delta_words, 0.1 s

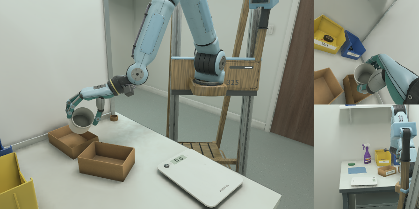R -247 327 684, -42 91 -8, -88 -42 -22, 69, tips 16 5 125, 21 90 126, 3 90 126, -12 85 121, -28 87 109. Camera 467, 1 37 93, 100 -1 0

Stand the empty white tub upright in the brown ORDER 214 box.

R left 24 up 2 away 20 tipnear 20 cw 4 tipright 11 close 15t499511500i501495500m500496500r500498500
